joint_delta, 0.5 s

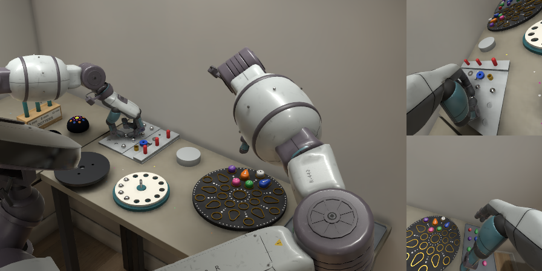R joints 145 28 -88 99 73 -86 72, 791 27 279, 0 0 -100, 100 0 0, 119, tips 21 -14 152, 30 130 154, 6 130 155. L joints -17 97 43 92 108 -50 -27, 693 604 13, -6 4 -100, -89 46 7, 0, tips 24 -43 133, 27 -73 135, 9 -54 86. Torso joints 280. Camera 20 -719 962, 51 67 -54, 80 -60 2

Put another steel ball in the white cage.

L558477514561449441573499t500498499i500503499m500499496
